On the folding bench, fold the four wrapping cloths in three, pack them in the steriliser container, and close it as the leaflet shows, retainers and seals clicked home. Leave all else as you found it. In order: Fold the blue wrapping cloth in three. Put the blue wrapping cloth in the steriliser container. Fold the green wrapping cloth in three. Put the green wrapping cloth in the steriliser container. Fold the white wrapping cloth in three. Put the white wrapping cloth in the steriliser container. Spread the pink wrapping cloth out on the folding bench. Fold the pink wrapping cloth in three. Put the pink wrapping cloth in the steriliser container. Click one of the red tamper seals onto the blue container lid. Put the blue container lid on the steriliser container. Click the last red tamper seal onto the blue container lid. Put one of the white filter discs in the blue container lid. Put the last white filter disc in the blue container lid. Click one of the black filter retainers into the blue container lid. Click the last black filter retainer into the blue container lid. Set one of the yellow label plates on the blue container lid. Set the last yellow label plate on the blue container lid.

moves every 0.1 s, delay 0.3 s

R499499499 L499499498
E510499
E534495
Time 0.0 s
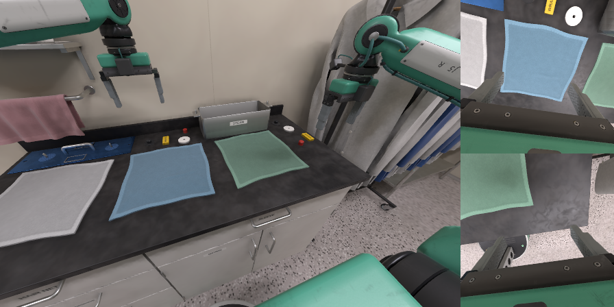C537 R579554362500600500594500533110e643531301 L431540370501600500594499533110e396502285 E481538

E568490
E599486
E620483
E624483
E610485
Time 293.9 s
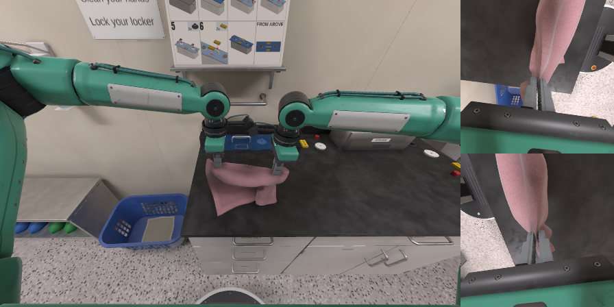C541 R536598340500600499501501600007e625536312 L489590346500600500499500400004e401519321 E500541

R496514510 L499514521501500500500e508512508
R496514511 L499515522e508512508
R496514511 L500515522
R496514510 L500514522
R497514512 L500516522
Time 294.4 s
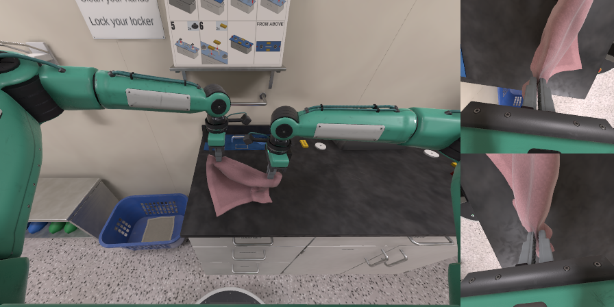C541 R535608345500600500500500600007e622541316 L489597358500600500501500400004e404523325 E500541

R497513515e492507507 L500517522
R497512517e491505507 L500518522
R497512517 L500518522
R498512516 L499518521
R498512516 L500518521e512514507
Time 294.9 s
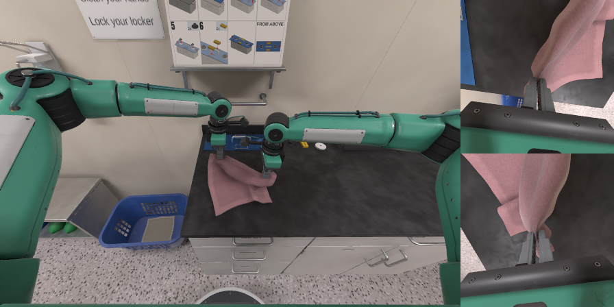C541 R533616353500600500500500600007e618545319 L489606371500600500500500400004e409531329 E500541

R498511516 L500518520e514513507
R499509516 L501517519
R500508516 L501516518
R500508516 L500516518
R500508516 L500516518
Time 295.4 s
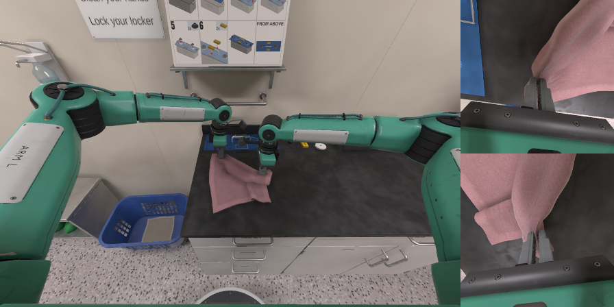C541 R532622362500600500500500600007e614549322 L489616382500600500501500400004e414538332 E500541

R500508515 L500515516
R500504509 L500508510
hold
R499498499
hold
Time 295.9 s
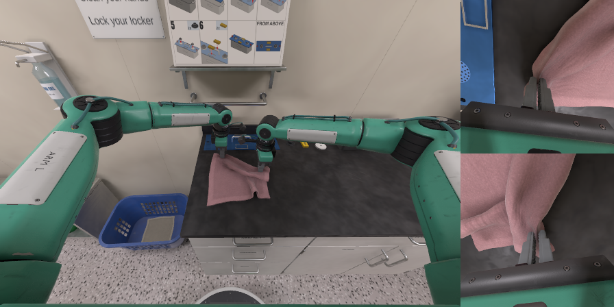C541 R532627370500600500500500600007e611552324 L489624391500600500501500400004e420545334 E500541

hold
hold
R499499499500499500503 L500499499500500501510
R499498499500499500513 L500499499500500501516
R500497499
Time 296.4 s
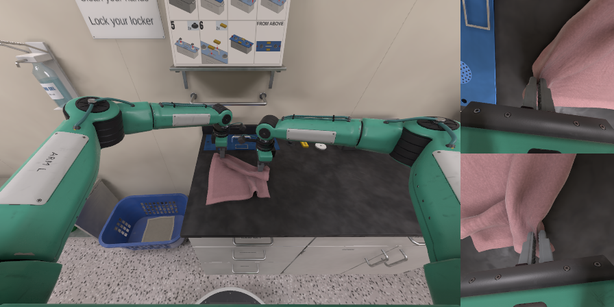C541 R532627370500600500500500600007e611552324 L489624392500600500501500400004e420545334 E500541

R500496499500500500510 L499498499500500500510
hold
R499496499500500500503 L499497499500500500503
R499491497e499493500 L498492496
R500485495500500500503 L498486494500500500503
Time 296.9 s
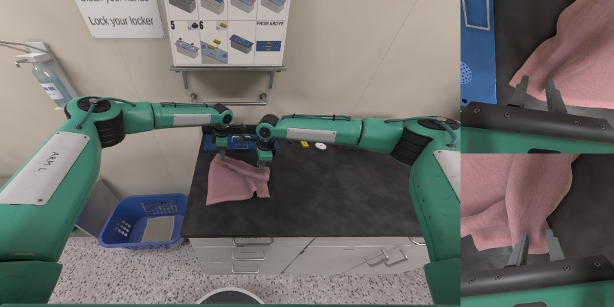C541 R532626371500600500499500600030e611551324 L489624392499600500501500400030e420545334 E500541

R500481494 L498482493e497488497
R499482495 L499484493
R499489497 L499490496
L499497498
hold
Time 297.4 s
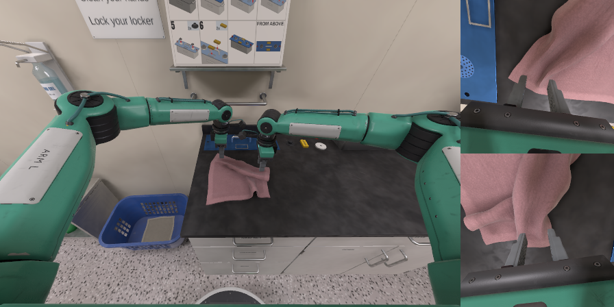C541 R532619369500600500499500600036e612547323 L489617389499600500500500400036e418540333 E500541

hold
hold
hold
R500499498
hold
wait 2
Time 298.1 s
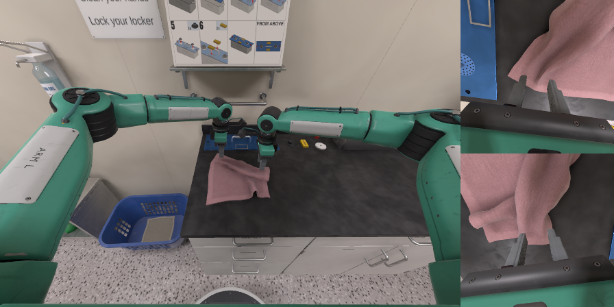C541 R532618369500600500499500600036e612547323 L489617389499600500501500400036e418540333 E500541

R500497492501500500500 L497496483
R500495485 L494494467501500499500
R499494482 L492492459
R499494482 L492492459e478488491
R500495483 L493493461e483488492
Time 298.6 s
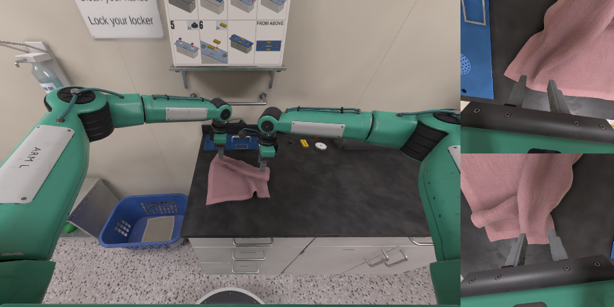C541 R532617365500600500499500600036e614546322 L488616382499600500501500400036e413538331 E500541

R501496483 L494494461e483491492
R500501482 L495500462e485495493
R500505482 L495507463499501499500e488499495
R500507482 L496511465e491502497
R499507482 L496511465e492500497
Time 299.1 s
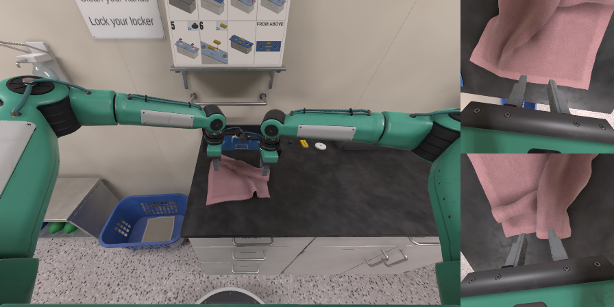C541 R532616357500600501499499600036e617545320 L484613362500600501500501400036e403532327 E500541

R500507482 L496511464e495502498
R500508483 L497510466
R500513486 L498513474
R500518491 L499514483
R500513496 L499509492
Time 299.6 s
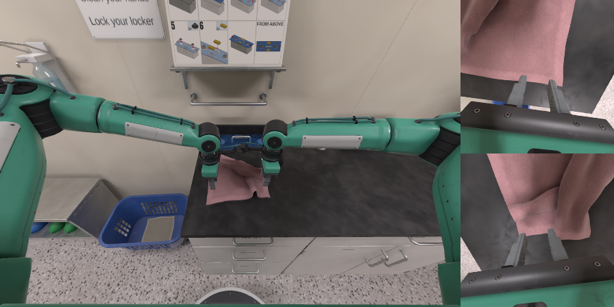C541 R532620348500600501499499600036e620547319 L483620343500600501500501400036e398532325 E500541

L500503497
hold
R499498499
hold
hold
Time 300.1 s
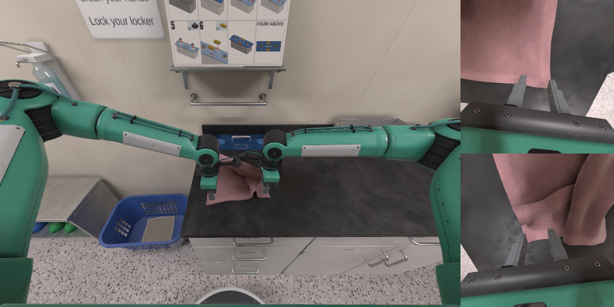C541 R533625345500600500499500600036e620550319 L482624339500600500500500400036e398534326 E500541

R500499500
R500499500
R500499500
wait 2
R499505499 L500505499500495500500
R499511498 L500510499500490500500
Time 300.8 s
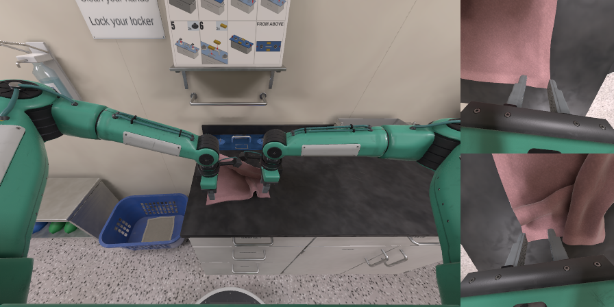C541 R532625346500600500499500600036e620550319 L482624339500600500500500400036e398534326 E500541

R499513498e496504503 L499512500500488500500
R499511498500501500500 L499511500500489500500
R499506498 L500507499500493500500
hold
hold
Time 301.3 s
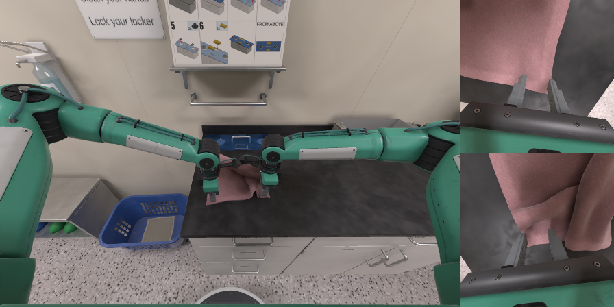C541 R532630345500600500500500600036e619552320 L482629339500600500516500401036e399537327 E500541

R500499499
hold
R500501499 L499500499
R500502499 L499501499
R500502499 L500502499
R500502499 L500503499
R500502499 L500503499
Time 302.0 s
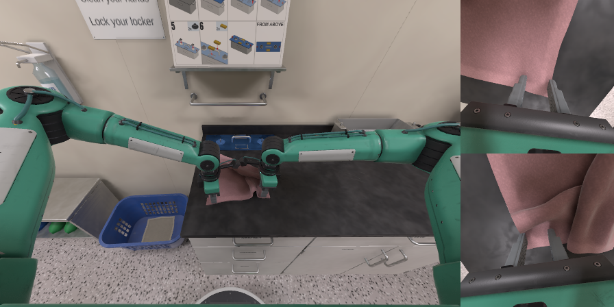C541 R532632345500600500500500600036e619553320 L482630339500600500518500402036e399537327 E500541

R500502499 L500502500
L500502499
R500502499499500500495 L499502499500500500494
hold
R500502499500500500495
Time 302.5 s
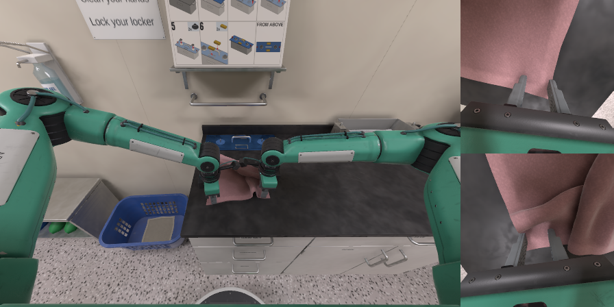C541 R532632346500600501500499600036e619553320 L483631339500600500518500402036e399538328 E500541

hold
R500502499500500499494 L500502499500500500495
hold
hold
hold
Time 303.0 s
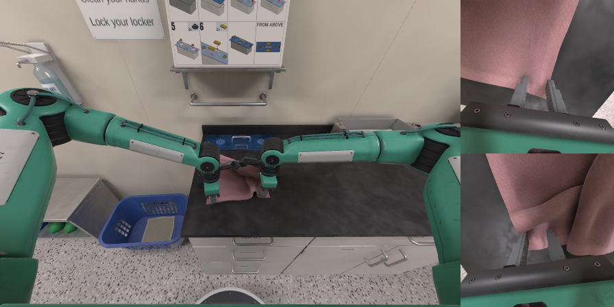C541 R532632346500600500500500600031e619553320 L482631339500600500518500402025e399538328 E500541

R500502499500500500495 L500502499500499500494
hold
R500502499500500500494 L499502499499500500495
hold
R500502499500500500495 L500502499500500500495
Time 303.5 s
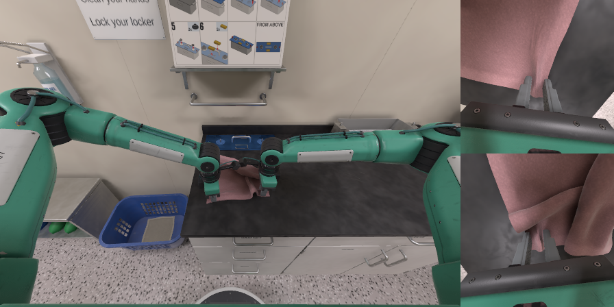C541 R532632346501600500500500600020e618553321 L483631340500600501518501402020e399538328 E500541

hold
L500502498500500500497
hold
R500502499500500500495
R500502499500500500495
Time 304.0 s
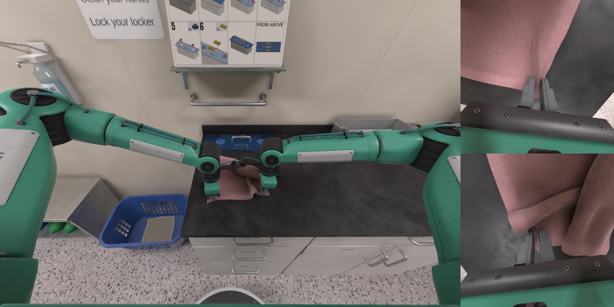C541 R532632346501600500500500600010e618553321 L483631340500600501518501402006e399538328 E500541

hold
hold
hold
R500502498499500500490
hold
hold
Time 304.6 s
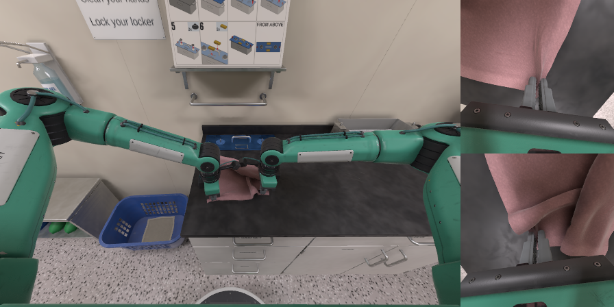C541 R532632346500600501500499600004e618553320 L483631340500600501518501402006e399538328 E500541

hold
L499501499
hold
L500502498
L500502498499500500495
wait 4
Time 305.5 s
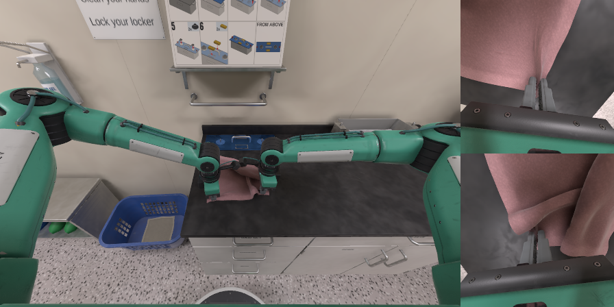C541 R532632346500600500500500600004e618553320 L483631339500600500518500402004e399538327 E500541

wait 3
R501493499 L499493500
R502484499500499501500 L499484501500500501500
R503479500 L500478502
R503477499 L500476501
R504474501 L499473505500502500500
R506471504 L499471507500504500500
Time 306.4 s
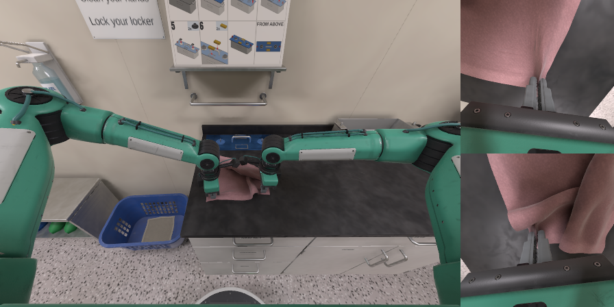C541 R533628345500600500500500600004e620551319 L482627340500600500518500402004e399535326 E500541

R507469505 L499469509500504500500e497485494
R508468504e504484494 L499468509500504500500
R508468504 L499468509500505500500
R507468505 L499469509500505500500
R505470506 L499470510500504500500
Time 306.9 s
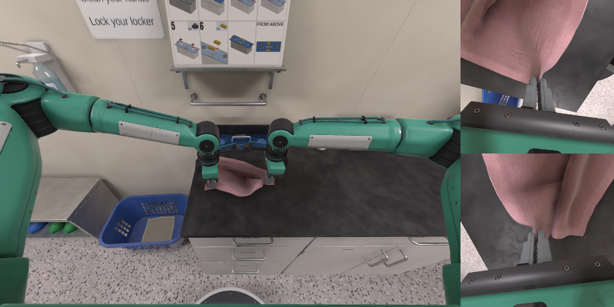C541 R536613347500600500500500600004e623543315 L482612344500600500513500401004e396528323 E500541

R504471507 L499471510500503500500
R503470507 L499471510
R503470507e497486498 L499471511501502500500e503488496
R503470507 L499471511500503501500
R503470507 L499470510500503501500
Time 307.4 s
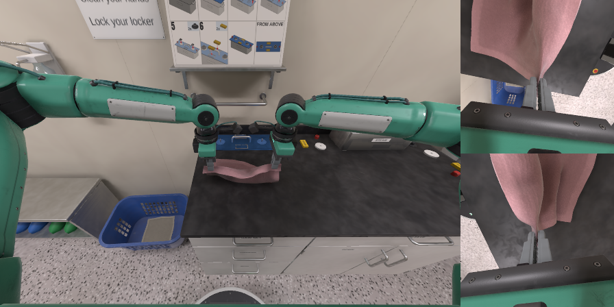C541 R539597351500600500500500600004e625537313 L482596349500600500506500400004e395523321 E500541

R503471508 L500471510500503500500
R503471508 L499471511
R502472506 L499473509e505491498
R501474505 L499474505501501500500e505490497
R500475504 L500475504e505491498
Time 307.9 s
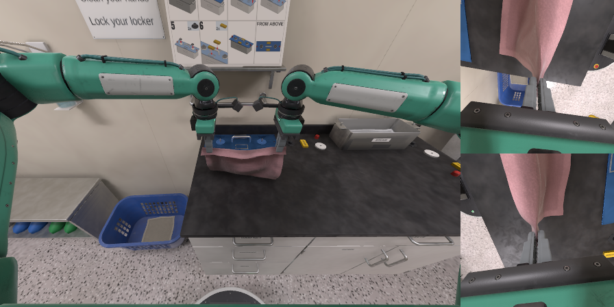C541 R541581356500600500500500600004e623530312 L481580355500600500501500400004e397517319 E500541

R500475504 L500475505e505493499
R500475505 L499476505e506493499
R500475505 L499475505e506493498
R500475504 L500475504e507493499
R501476503 L500476503e507493499
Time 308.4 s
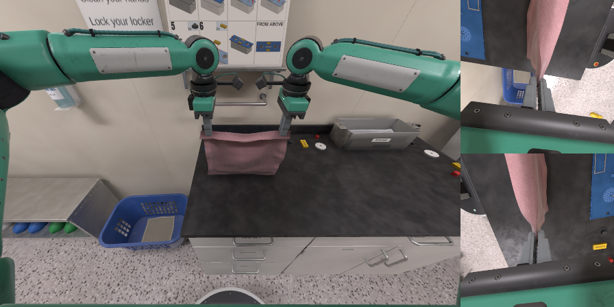C541 R542568359500600500499500600004e621525312 L481566359500600500501500400004e399512317 E500541

R500485502 L500485502
hold
hold
L499500499
hold
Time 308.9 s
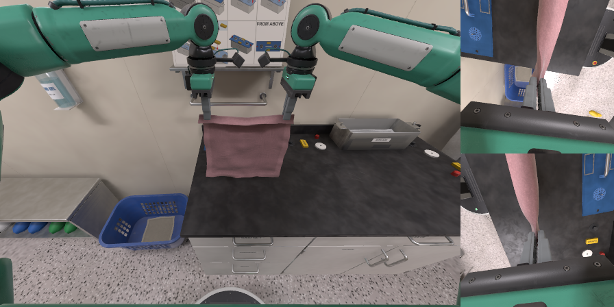C541 R542557362500600500499500600004e618521312 L481556362500600500501500400004e401508316 E500541

hold
R500499498
R500499497
hold
hold
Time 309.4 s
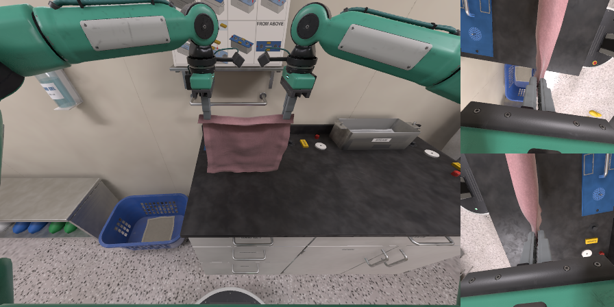C541 R542557362500600500500500600004e619521312 L481556361500600500501500400004e401508316 E500541

hold
hold
hold
hold
hold
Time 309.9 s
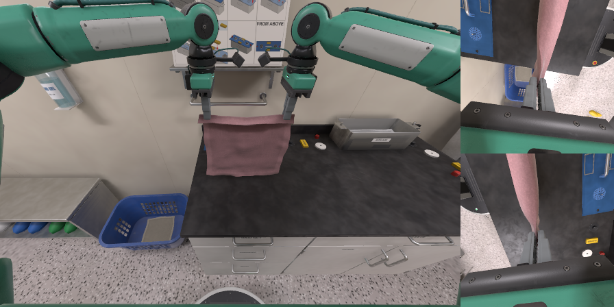C541 R542557361500600500500500600004e619521311 L481556362500600500501500400004e401508316 E500541

hold
hold
R499505499 L500504498
R499510499 L500510498500501500500
R500512499e500502501 L499513498
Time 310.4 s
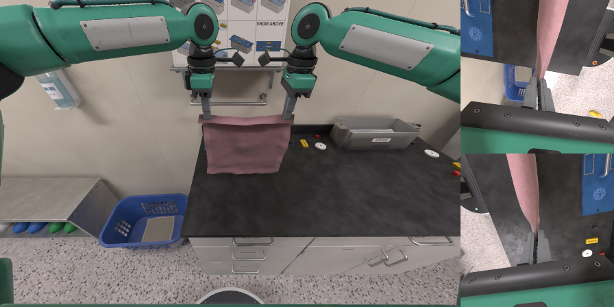C541 R542557361500600500500500600004e619521311 L481556362500600500501500400004e401508316 E500541

R500512498e501503501 L499512498
R499511495 L499511496
R499512493 L500511493
R500512492 L500512492
R500512491 L500512491
